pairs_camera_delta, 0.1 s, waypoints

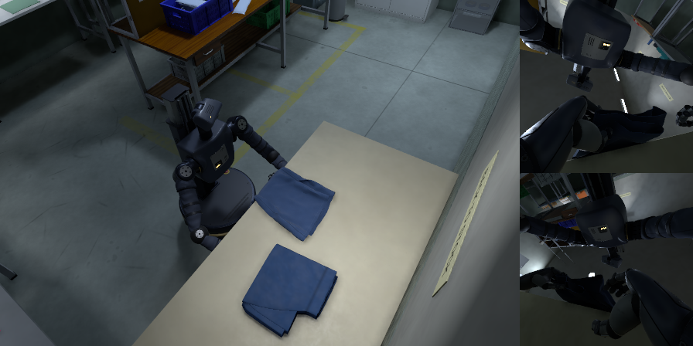R -3 232 1772, 54 -82 -18, -79 -57 21, 59, tips 15 10 125, 21 83 126, 4 85 125, -12 84 122, -27 82 111. L 70 58 1835, -38 26 -89, 78 60 -16, 0, tips 15 -45 121, 19 -61 126, 3 -59 126, -13 -53 122, -27 -54 109. Base. Camera 2147, -7 -63 -77

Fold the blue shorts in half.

R: position x=+15 y=-15 z=+5 rotation rx=+0.6 ry=-0.3 rz=+2.6 grip=-12 thumb thumb_x=+0 thumb_y=+9 thumb_z=+0 index index_x=+0 index_y=-6 index_z=+0 middle middle_x=+0 middle_y=-6 middle_z=+0 ring ring_x=+0 ring_y=-3 ring_z=+0 little little_x=-1 little_y=+0 little_z=-2 | L: position x=+0 y=-1 z=+0 rotation rx=+0.0 ry=+0.0 rz=+0.1 grip=-1 thumb thumb_x=+4 thumb_y=-22 thumb_z=-11 index index_x=+0 index_y=+20 index_z=-8 middle middle_x=+1 middle_y=+10 middle_z=-4 ring ring_x=+0 ring_y=+1 ring_z=+0 little little_x=+0 little_y=+0 little_z=+0 | base forward=-1 left=+0 turn_left=+0.0
